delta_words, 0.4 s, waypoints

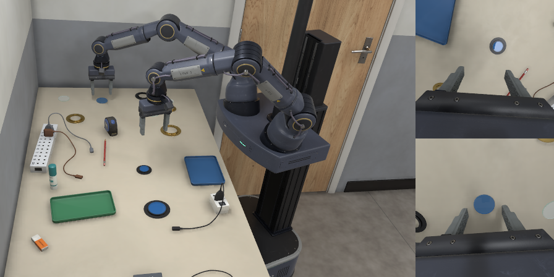R -359 1011 1832, 0 100 0, -96 0 -29, 66. L -85 901 1397, 0 100 0, -87 0 -49, 80. Base. Camera 1058, 7 55 83, 99 -13 0

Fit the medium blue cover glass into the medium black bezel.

R right 1 down 36 away 2 cw 1 L right 0 B500500500
